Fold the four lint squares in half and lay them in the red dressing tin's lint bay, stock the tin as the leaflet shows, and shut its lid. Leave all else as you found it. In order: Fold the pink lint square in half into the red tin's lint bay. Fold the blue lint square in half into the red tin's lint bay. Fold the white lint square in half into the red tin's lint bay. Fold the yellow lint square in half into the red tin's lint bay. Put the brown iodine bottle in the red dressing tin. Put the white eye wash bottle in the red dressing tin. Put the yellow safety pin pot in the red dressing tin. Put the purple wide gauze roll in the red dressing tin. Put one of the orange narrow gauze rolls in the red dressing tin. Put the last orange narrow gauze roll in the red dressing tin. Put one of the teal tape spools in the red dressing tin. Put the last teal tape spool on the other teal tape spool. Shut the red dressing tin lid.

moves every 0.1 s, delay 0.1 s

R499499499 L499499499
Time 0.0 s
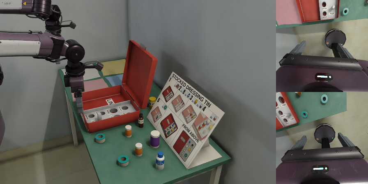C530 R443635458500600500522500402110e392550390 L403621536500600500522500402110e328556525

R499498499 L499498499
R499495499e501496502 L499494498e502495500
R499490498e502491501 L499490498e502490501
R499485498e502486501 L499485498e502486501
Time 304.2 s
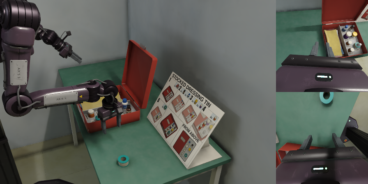C530 R470691484500600500422500437070e389623444 L414653601569571512518500402024e293605569

R515499471
R515499470
R515500470
R515500470
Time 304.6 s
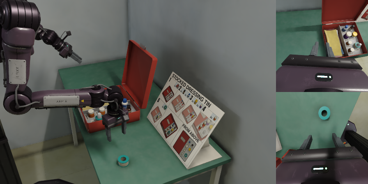C530 R477691472500600500422500437070e390623448 L414653601569571512518500402024e293605569

R515500470
R514501472
R509507480
R505514488
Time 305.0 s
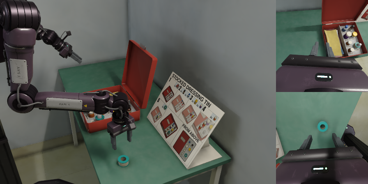C530 R482692460500600500422500437070e393624451 L414653601569571513518500402024e293605569

R502515494
R500511498
R499506499
hold
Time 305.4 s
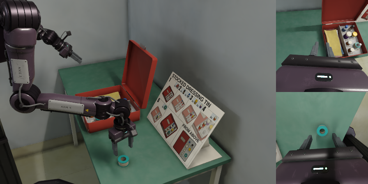C530 R483698459500600500422500437070e394624451 L414653601569571512518500402024e293605569

hold
R500499499
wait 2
R500506499
R500513498
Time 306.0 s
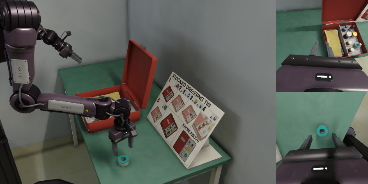C530 R483699459500600500422500437070e395624451 L414653601569571512518500402024e293605569

R500519498e506501497
R500524499e508501496
R499527499
R499526500
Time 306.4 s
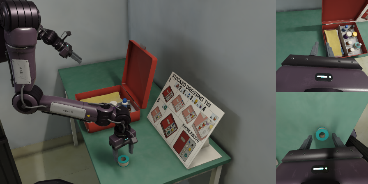C530 R483709459500600500422500437070e398625450 L414653601569571513518500402024e293605569

R500519499
R500511499
R499505499
hold
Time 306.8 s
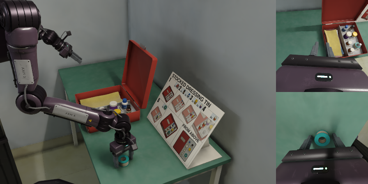C530 R483715459500600500422500437070e400625450 L414653601569571513518500402024e293605569

hold
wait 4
R499499500
hold
hold
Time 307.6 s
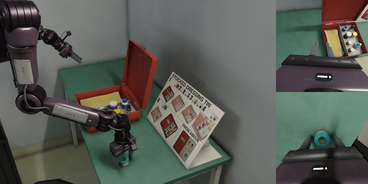C530 R483715459500600500422500437070e400625450 L414653601569571513518500402024e293605569

hold
R500500499500500500460
R500500499500500500460
R500500499500500500460
hold
R499499500500500500460
R499499500500500500460
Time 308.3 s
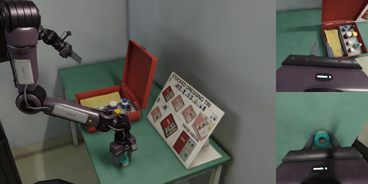C530 R483715459500600500422500437049e400625450 L414653601569571513518500402024e293605569

R499500499500501500490
R500500499501501500490
R500499499501500500490
hold
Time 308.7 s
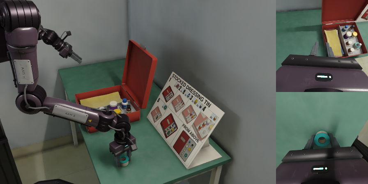C530 R483715459500600500421500438049e400625451 L414653601569571513518500402024e293605569

hold
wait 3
R500493500
R500486500
R499478499
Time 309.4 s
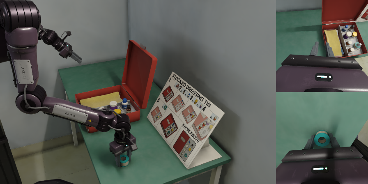C530 R483713459500600500422500438049e399625451 L414653601569571513518500402024e293605569

R499473499
R499470499
R499470500
R500470500
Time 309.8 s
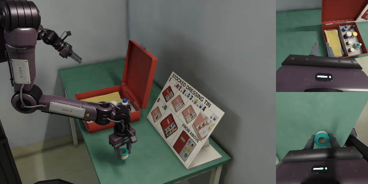C530 R483701459501600500422501438049e395624451 L414653601569571513518500402024e293605569

R499472501
R494480510
R489489519
R487495523
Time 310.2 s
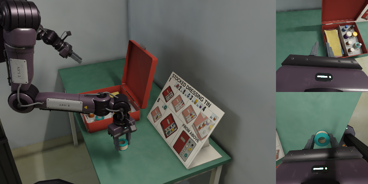C530 R481691462500600500422500438049e391624450 L414653601569571513518500402024e293605569

R486499525
R486500526500500500500
R486500526
R486500525
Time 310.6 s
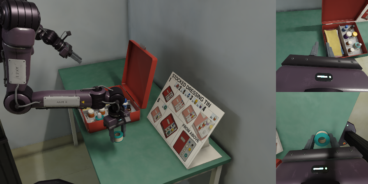C530 R475690474500600500422500438049e389623446 L414653601569571512518500402024e293605569

R486500525
R486499526
R486499525
R486500525
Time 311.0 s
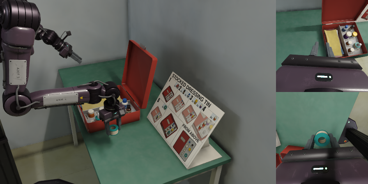C530 R469690486500600500422500438049e390623443 L414653601569571512518500402024e293605569

R486500525
R487500525
R487500526
R486499526
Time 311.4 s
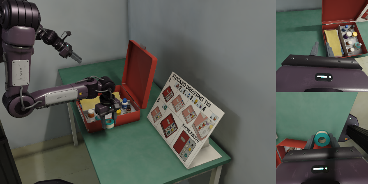C530 R463690498500600500422500438049e393623442 L414653601569571512518500402024e293605569

R486499525
R486500525
R486499526
R486499525
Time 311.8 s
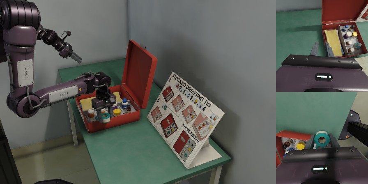C530 R457690510500600500422500438049e398624443 L414653601569571512518500402024e293605569

R487499525
R486500525
R487500524
R489503521
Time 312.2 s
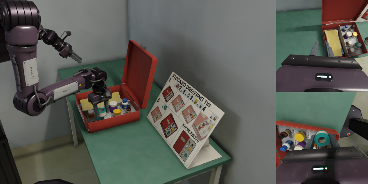C530 R451690522500600500422500438049e402625448 L414653601569571512518500402024e293605569

R491506516
R494507509
R497508502
R500505499
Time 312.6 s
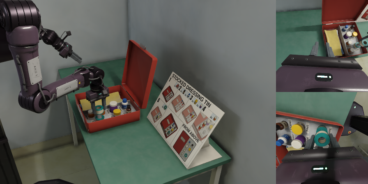C530 R448693528500600500422500438049e403625451 L414653601569571512518500402024e293605569

hold
hold
hold
hold
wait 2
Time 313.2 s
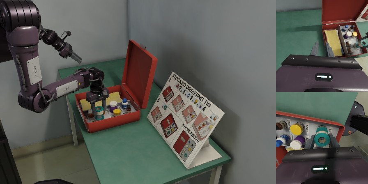C530 R448694528500600500422500438049e402625451 L414653601569571512518500402024e293605569

R500499498
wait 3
R500501498
R500502498
R500502498
R500502499
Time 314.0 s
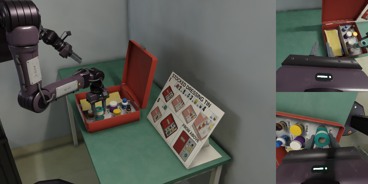C530 R448694528500600500422500438049e402625451 L414653601569571512518500402024e293605569

R500502499
R500502499
R500503499
R500503499
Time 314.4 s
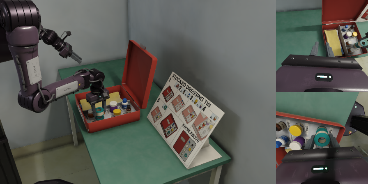C530 R448696527500600500422500438049e402625452 L414653601569571512518500402024e293605569

R500502499
R500502499
hold
hold
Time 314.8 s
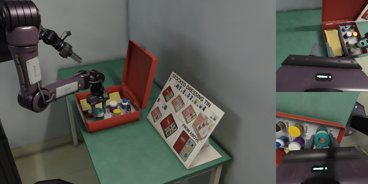C530 R448697528500600500422500438049e402625452 L414653601569571512518500402024e293605569

hold
R499503499e503500499
R499507499
R500508498
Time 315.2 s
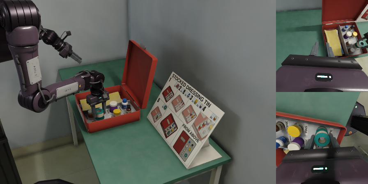C530 R448699528500600500422500438049e402625452 L414653601569571512518500402024e293604569

R500506499
R500505499
R500503499
hold
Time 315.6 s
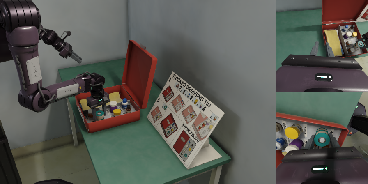C530 R448701528500600500422500438049e402625453 L414653601569571512518500402024e293604569

hold
R500500498500500500510
hold
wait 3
R500500499
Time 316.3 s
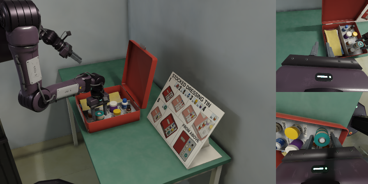C530 R448701527500600500422500438059e402625452 L414653601569571512518500402024e293605569

hold
hold
R500492499
R500483499500500500527
R500475499500499500500
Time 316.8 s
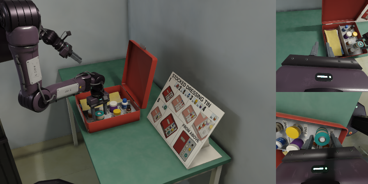C530 R448698528500600500422500438059e402625451 L414653601569571512518500402024e293605569

R502470501500498499500
R507471505499495496500
R511474510498492494500
R513476512498491493500
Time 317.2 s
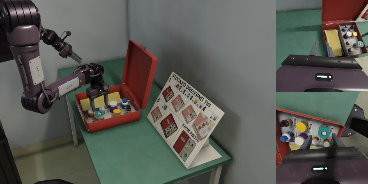C530 R450685530506600498427503432084e409625449 L414653601569571512518500402024e293605569

R515477513498490493500
R514477513498489493500
R513476513499489492500
R514476513499490492500
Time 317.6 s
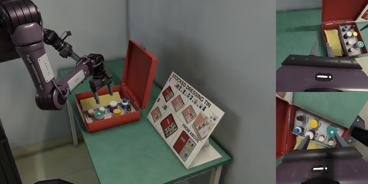C530 R457675537518598498440509421086e421624451 L414653601569571512518500402024e293604569

R514477513498490493500
R514477513498490493500
R514477513498490492500
R514476514498490492500
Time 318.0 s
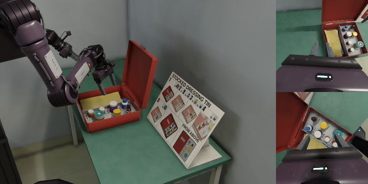C530 R463665543530595498454513412086e431621455 L414653601569571512518500402024e293604569

R513476513498489493500
R513476513499489493500
R513476513499490492500
R512479511499491493500
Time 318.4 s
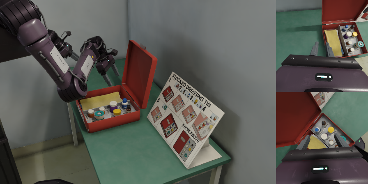C530 R469654550541591501471515406086e439617459 L414653601569571512518500402024e292604569

R510482510499492495500
R507486507499495496500
R505491504499496497500
R503495501
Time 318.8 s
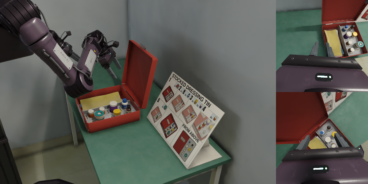C530 R473648554547588504481514403086e443615462 L414653601569571512518500402024e292604569

hold
hold
hold
hold
R503495502500498498500
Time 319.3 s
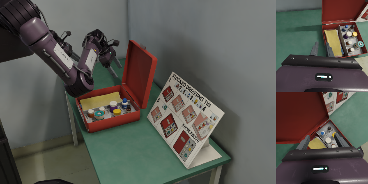C530 R473648554547588504481515403086e443615462 L414653601569571512518500402024e292604569

R506489505499496496500
R509484509499493495500
R511480512499491494500
R513478513498491493500
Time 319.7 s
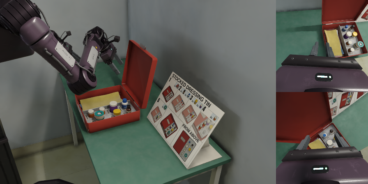C530 R477641558553584508492514401086e447612465 L414653601569571512518500402024e292604569

R513478513498490493500
R513478513499490493500
R512477513499490493500
R512477513498490493500
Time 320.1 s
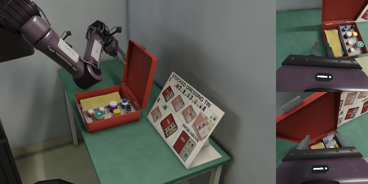C530 R483632565560578514508511401086e451608468 L414653601569571512518500402024e292604569

R512478513499491493500
R512478513499491493500
R512478513498490493500
R512477513498490493500
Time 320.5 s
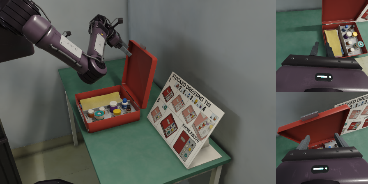C530 R488622571566572521524506403086e455603471 L414653601569571512518500402024e292604569

R512478513499491493500
R514480513499491493500
R516484513499491493500
R516495511499494496500
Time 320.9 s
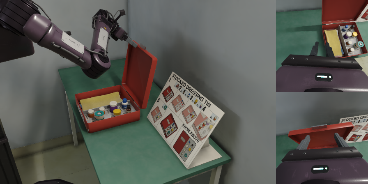C530 R495614578570565529538500407086e459599473 L414653601569571512518500402024e292604569

R515505507500498498500
R512508504501499499500
R509507502
hold
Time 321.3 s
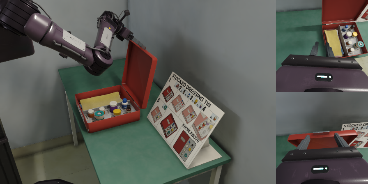C530 R500617581571564530540500408086e460597474 L414653601569571512518500402024e292604569

hold
hold
R500500498
hold
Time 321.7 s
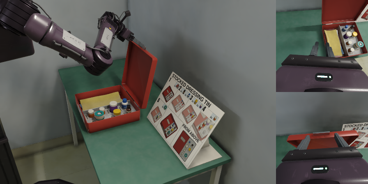C530 R500617581571564531540500408086e460597475 L414653601569571512518500402024e292604569

R502502500
R504503502
R506505503
R508507504500500500496
